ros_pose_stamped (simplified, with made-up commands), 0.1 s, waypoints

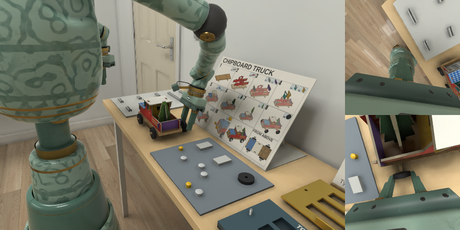R 407 -221 31, -28 12 -95, 40 91 0, 43. L 333 191 145, 0 2 -100, 34 -94 -2, 0. Base. Camera -312 -755 450, 71 59 -39, 64 -77 0
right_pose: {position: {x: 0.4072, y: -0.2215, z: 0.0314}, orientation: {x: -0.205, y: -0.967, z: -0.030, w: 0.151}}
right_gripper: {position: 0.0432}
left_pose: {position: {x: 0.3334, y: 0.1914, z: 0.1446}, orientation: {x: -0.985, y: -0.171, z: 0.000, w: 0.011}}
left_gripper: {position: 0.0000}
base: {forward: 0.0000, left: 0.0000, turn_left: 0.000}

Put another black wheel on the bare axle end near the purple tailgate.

right_pose: {position: {x: 0.4056, y: -0.2198, z: 0.0312}, orientation: {x: -0.204, y: -0.967, z: -0.029, w: 0.150}}
right_gripper: {position: 0.0332}
left_pose: {position: {x: 0.3332, y: 0.1909, z: 0.1451}, orientation: {x: -0.985, y: -0.171, z: 0.000, w: 0.011}}
left_gripper: {position: 0.0003}
base: {forward: -0.0001, left: -0.0001, turn_left: 0.001}
